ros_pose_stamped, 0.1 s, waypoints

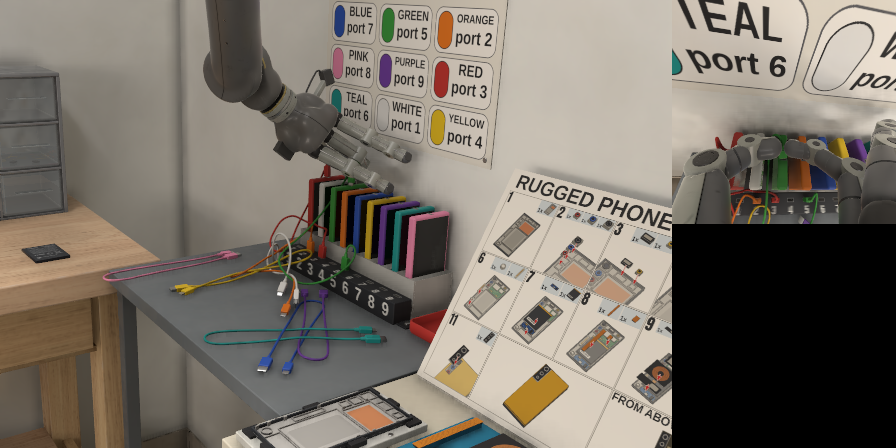R 829 -124 191, 71 -35 -61, -37 -92 10, 2, tips 0 -15 157, 30 120 162, 0 10 158, -30 123 158. Base. Camera -263 -810 473, 80 53 -29, 56 -83 4
pose: {position: {x: 0.8289, y: -0.1243, z: 0.1906}, orientation: {x: 0.885, y: -0.148, z: 0.422, w: 0.128}}
gripper: {position: 0.0020}
thumb: {thumb_x: 0.0000, thumb_y: -0.0150, thumb_z: 0.1569}
index: {index_x: 0.0303, index_y: 0.1195, index_z: 0.1615}
middle: {middle_x: 0.0000, middle_y: 0.0103, middle_z: 0.1578}
ring: {ring_x: -0.0303, ring_y: 0.1234, ring_z: 0.1582}
base: {forward: 0.0000, left: 0.0000, turn_left: 0.000}

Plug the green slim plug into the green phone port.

pose: {position: {x: 0.8287, y: -0.1235, z: 0.1873}, orientation: {x: 0.885, y: -0.148, z: 0.422, w: 0.128}}
gripper: {position: 0.0014}
thumb: {thumb_x: 0.0000, thumb_y: -0.0144, thumb_z: 0.1566}
index: {index_x: 0.0303, index_y: 0.1229, index_z: 0.1582}
middle: {middle_x: 0.0000, middle_y: 0.0084, middle_z: 0.1572}
ring: {ring_x: -0.0303, ring_y: 0.1232, ring_z: 0.1586}
base: {forward: -0.0001, left: 0.0000, turn_left: 0.001}
